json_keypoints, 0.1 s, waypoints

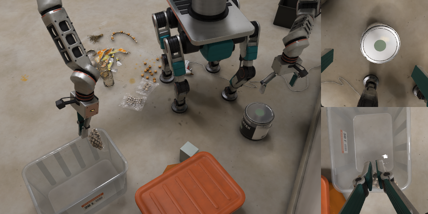R 456 -678 398, 13 -27 -95, -88 -47 1, 9. L 426 202 347, 0 0 -100, 0 -100 0, 144. Camera 1157 -538 1301, -63 16 -76, 27 96 -2
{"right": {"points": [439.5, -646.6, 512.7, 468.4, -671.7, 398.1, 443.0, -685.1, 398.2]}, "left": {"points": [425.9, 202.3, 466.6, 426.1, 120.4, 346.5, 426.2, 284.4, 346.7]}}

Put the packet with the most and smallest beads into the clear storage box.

{"right": {"points": [459.2, -674.8, 492.0, 486.4, -700.9, 377.4, 464.4, -712.6, 377.6]}, "left": {"points": [426.0, 202.7, 466.7, 426.0, 120.7, 346.7, 426.0, 284.7, 346.7]}}
